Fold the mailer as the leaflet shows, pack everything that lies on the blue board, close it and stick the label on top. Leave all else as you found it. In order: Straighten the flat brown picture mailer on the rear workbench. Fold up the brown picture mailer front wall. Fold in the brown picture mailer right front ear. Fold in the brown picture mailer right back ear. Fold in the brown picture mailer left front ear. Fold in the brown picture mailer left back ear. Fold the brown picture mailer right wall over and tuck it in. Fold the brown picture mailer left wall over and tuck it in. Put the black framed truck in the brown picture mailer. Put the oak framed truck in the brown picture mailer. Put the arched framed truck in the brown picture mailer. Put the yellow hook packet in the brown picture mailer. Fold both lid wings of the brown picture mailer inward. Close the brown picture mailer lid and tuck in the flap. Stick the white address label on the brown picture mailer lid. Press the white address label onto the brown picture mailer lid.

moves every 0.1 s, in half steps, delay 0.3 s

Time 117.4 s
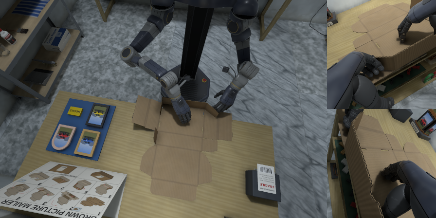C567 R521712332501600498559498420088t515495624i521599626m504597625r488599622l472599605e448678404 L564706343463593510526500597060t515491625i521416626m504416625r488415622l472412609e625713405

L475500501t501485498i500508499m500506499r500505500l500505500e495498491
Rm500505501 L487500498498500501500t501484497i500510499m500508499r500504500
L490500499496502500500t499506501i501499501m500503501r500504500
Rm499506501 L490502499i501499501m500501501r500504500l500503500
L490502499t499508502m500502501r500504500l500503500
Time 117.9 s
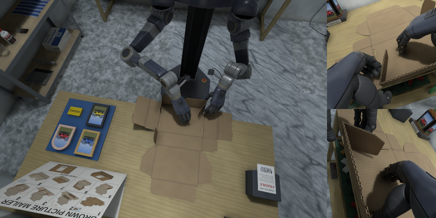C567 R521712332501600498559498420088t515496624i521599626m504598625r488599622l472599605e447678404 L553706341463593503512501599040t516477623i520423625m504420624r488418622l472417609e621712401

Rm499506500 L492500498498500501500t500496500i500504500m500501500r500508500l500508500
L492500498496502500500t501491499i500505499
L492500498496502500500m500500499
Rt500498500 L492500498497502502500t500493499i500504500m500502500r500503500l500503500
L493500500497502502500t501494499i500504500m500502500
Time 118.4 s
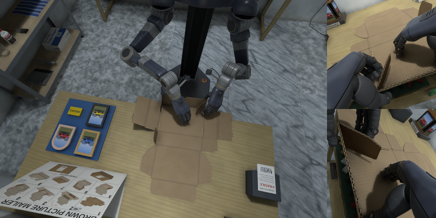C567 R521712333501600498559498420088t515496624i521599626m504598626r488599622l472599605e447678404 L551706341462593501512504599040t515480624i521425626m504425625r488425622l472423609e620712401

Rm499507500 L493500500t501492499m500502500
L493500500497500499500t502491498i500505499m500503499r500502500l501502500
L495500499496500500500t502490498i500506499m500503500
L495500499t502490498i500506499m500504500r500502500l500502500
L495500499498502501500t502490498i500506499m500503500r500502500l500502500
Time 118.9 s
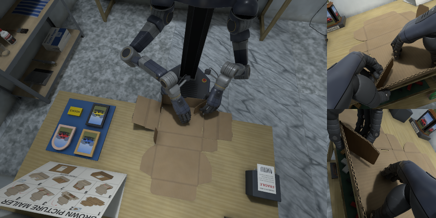C567 R521712333501600498559498420088t515495625i521599626m504598625r488599622l472599605e448678404 L548706340461592499514507599029t514472624i521430625m504427625r488431622l472429609e619713402

L493500500t503489497i500506498m500503499r500502500l500503500
Rm500503501 L494498501500502500500t503488497i500506498m500503499r500503500
Rt500504501i500498501m500498501 Lt503488497i500506499m500503500l500502500
Rt500510502i500495501m500496501 L498498501t503489497i500505499m500503500
Rt500514502i500493501m500495501 L498498501t503489497i500506499m500503500r500502500l500502500
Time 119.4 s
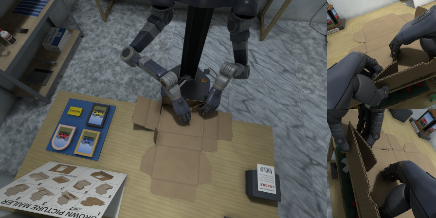C567 R521713332500600499559499420089t515495625i521599626m504600625r488599622l472599605e448678404 L547706340461592497515509598016t514465622i521437624m504432624r488434622l472433610e619714402

Rt501518502i500492501m500494501 Lt503490497i500506499m500503500r500503500l500503500
Rt501518502i500494501m500493501 L499498498t503490497m500503500l500503500
L501498497t503490496i500506498m500503499r500503500l500503500
R499516503t501514501i500497500 L501500495t503489496i500507498m500503499l500503500
Rt501511501m501496500 L503500493r500502500
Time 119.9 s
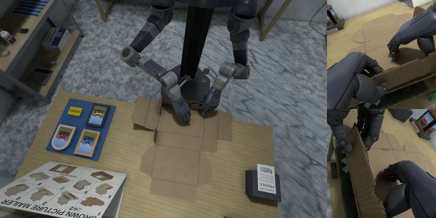C567 R521712333500600499559499420084t515498625i521594627m504600625r488599622l472599605e448677404 L547706341461592498515509598007t515460622i521441624m504437624r488438622l472435610e619714402

Rt501509501i500499500 L506498494t502492497i500505498
Rt501508500m501497500 L508500493t500497499i500502499m500499500r500499500l500499500
Rt501504500i500501500m500499500 L507500491499498498500t499500500i499500500
Rt501501500i500502500 L509498492t499501499i500498500m500497500r500497500l500497500
Rt501500500i500503499m500500501 L510500494500496500500t499498499i500499500m500499500r500499500l500499500
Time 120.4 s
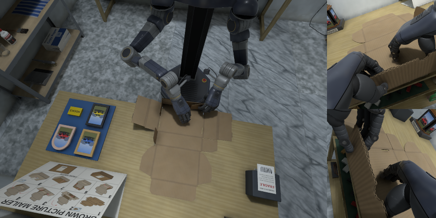C567 R521712333500600500559500419077t515502626i521592627m504597625r488599622l472599605e448677404 L547706340461592498516509598005t516461622i521441624m504440623r488441622l472439610e619713402

Rt500498499m500501500 L512500493t499499499i500499500m500498500r500498500l500498500
Rt500498499i500504499 L511496496t499501500i500497500m500496501r500496500l500495500
Rt500497499 L514494496500496500500t498509500i500490500m500492501r500490500l501491500
Ri500502500 L512494497t498508500i500492500m500496501r500493500l500493500
Rt501497500 L511494498t499514500i500487500m500492501r500491500l500491500
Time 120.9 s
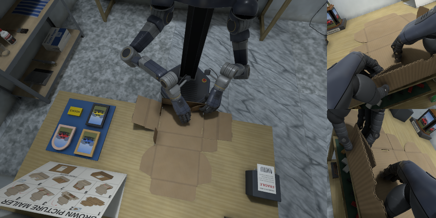C567 R521712332500600499559499420079t515501625i521595626m504596625r488599622l472599605e448677404 L549706339461592497514509599012t516465623i521439624m504438623r488439622l472437610e619713402

Rm500503501 L512490500499498498500t500511501i500490501m500496501r500496500l500495500
L515482502t500514500i500492501m500492501r500493500l500493500
L516474504500498500500t501505501i500497501r500495500l500495500
L518466503t501503500i500498500m500493500r500494500l500494500e515482482
L518458503i500497500m500494500r500495500l500495499e518476475
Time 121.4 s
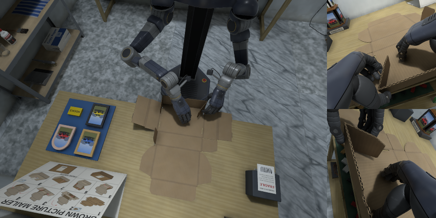C567 R522712332500600499559500419082t514499625i521597626m504595625r488599622l472599605e448677403 L552704338462592496512509599040t514481624i521424625m504428625r488427622l472425610e620713402

L511442503t500508500i500491500m500489500r500489500l500490499e514464457
Rt501496500 L502432503t500509500e507454445
L498454501t500506500i500495500
L498484501
hold
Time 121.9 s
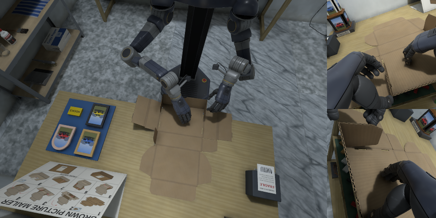C567 R522712332500600499559499419082t514500625i521597626m504595625r488599622l472599605e448677404 L557693339461592495510510599057t515489624i521417626m504418625r488418622l472415609e623707396

hold
L506498464488512500500
L514494426478524499500
L519492414473528498500
L519490414471528499500
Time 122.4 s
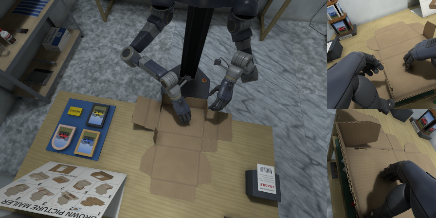C567 R522712332500600499559499420083t515498625i521597626m504595625r488599622l472599605e448677404 L556687338462592495512511599068t515495624i521412626m504412625r488411622l472410609e624703391

R497514507494500501500 L519492414471526499500
R498514508488500503500 L519492414471526499500e512482488
R498514508483500503500t500499499 L519492414471528499500
R496514509483500503500t500501500i500499500m500501500 L519492414473528498500
R496514509483500503500t500502500 L516492414473526498500
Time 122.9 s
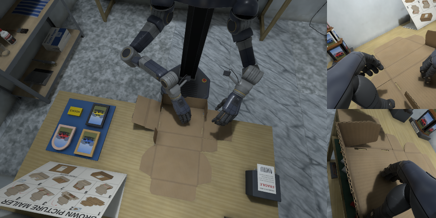C567 R522712332499600495559497420084t515498625i521597626m504596625r488599622l472599605e447678405 L561685314460590483537533587068t515495624i521412626m504412625r488411622l472410609e627700390

R497514507480500502500t501501500m500501500e487516522 L516492414471526499500
R497514507480500502500t501500500i500501500 L517500415471526499500
R497514507482500501500t501500500 L516512418474526499500
Rt501499500 L513546436478520499500
R497514502 L508580458484512500500
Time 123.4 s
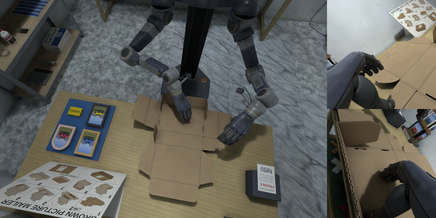C567 R522712333496598481559487421084t514498625i521596626m504597625r488599622l472599605e445680408 L566683292456586473556550566068t515495624i521412626m504412625r488411622l472410609e626693384

Rt501499500 L500600484487506505500
L491598501489502509500
L475562508492500507500
L458520509496498505500
Rt501499500 L451498511498500504500e488514507
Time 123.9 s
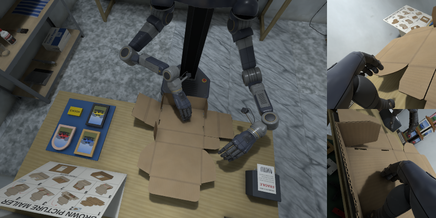C567 R522712334495596474559481422085t514497625i521598626m504597625r488599622l472599605e444682410 L568698277450579465564561546068t515495624i521412626m504412625r488411622l472410609e618692379

L455498511498500504500e491510505
R495516499506500499500 L471492506498500501500
R495516496514500496500 L485488502501500497500
R495516496517500497500 L491486501
R495516496517498497500 L491486501502500499500t502498501
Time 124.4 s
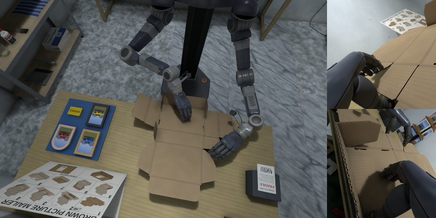C567 R522712334495596474559481422084t514498625i521598626m504597625r488599622l472599605e444682410 L558705279445574462561567543068t515495624i521412626m504412625r488411622l472410609e613699382

R495516499519498496500 L491486501502500496500
R495516499519500496500 L494486501
R495518499519500496500 Lt501498500
R496516500517500497500 L497492502
R497516502511500498500 L476478503502500496500
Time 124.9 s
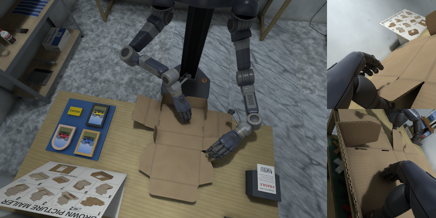C567 R522712333498599489560492420085t514497625i521598626m504597625r488599622l472599605e446678406 L556702279447576463562565544068t515495625i521412626m504412625r488411622l472410609e613697381

L454462504505500492500
L438462509507500491500
L433476510507500491500
L431494509507500491500
L431510509507500491500
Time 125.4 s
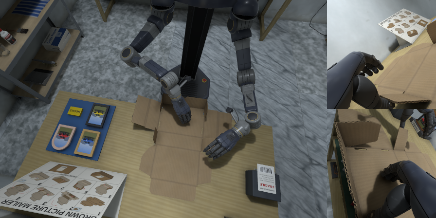C567 R522713332500600499559499419085t514497625i521598626m504597624r488599622l472599605e448677404 L550697280449578464564562545067t515494625i521412626m504412625r488411622l472410609e613695379

L435526509505500490500
L441538507505498490500e475490489
L452550505507500491500
L464554505505500492500t501500500
L479536503504500495500
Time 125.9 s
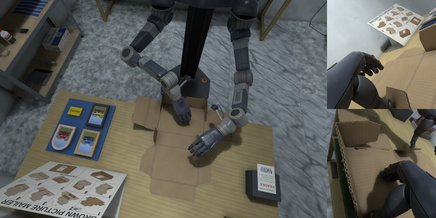C567 R522713332500600499559499419085t514497625i521598626m504597624r488599622l472599605e448677404 L532697282456585470569553549067t515494624i521412626m504412625r488411622l472410609e606690375

L498508501502500499500
L521480499496500505500
L542446496493500511500
L558424496490500515500t501502500
L556422499490500515500t500501500
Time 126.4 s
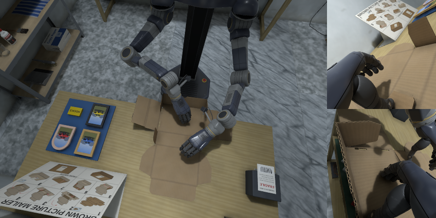C567 R522712332500600499559499419085t514498625i521598626m504597625r488599622l472599605e448677404 L525706283462588473572547551066t514493624i521412626m504412625r488411622l472410609e602689374

L521420511492500510500
L486424523496500505500t499500500e511482491
L480452517
L492484507
L498498501
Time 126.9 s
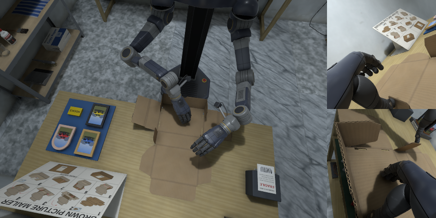C567 R522713332500600499559499419085t514497625i521598626m504597624r488599622l472599605e448677404 L535687283452581467566558547068t516495624i521412626m504412625r488411622l472410609e609690375

hold
hold
hold
L533510532498494501500t500503500i500497500m500497500r500497500l500498499
L568522562496488505500t500511500i500489500m500489500r500489500l500491496
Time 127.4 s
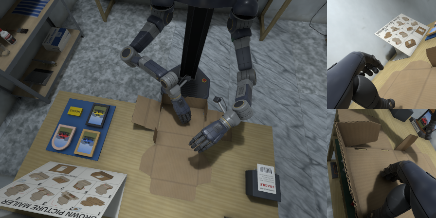C567 R522713332500600499559499419085t514497625i521598626m504597624r488599622l472599605e448677404 L533681285452581466566559547068t515494624i521412626m504412625r488411622l472410609e610688374

L582526574496486505500t500517499i500485500m500482500r500486500l500488495
L580524575496486505500
L578526575496486505500i500494499r500492500l500494497e534566587
Re498500501 L576526573496488505500i500497499l500497498e522560592
L578526572498488504500t500501500
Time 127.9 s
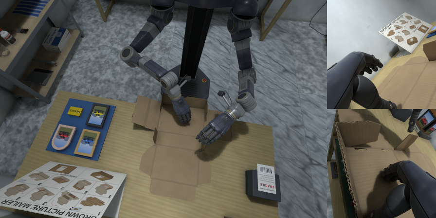C567 R522713332500600499559499419085t514497625i521598626m504597624r488599622l472599605e448677404 L545685295453579460561562550088t515505624i521401626m504401626r488401622l472402605e618700385

L579526574497486502500
L579526574497486502500
L578526572498486504500
L578526572496488505500
L576528573496488505500
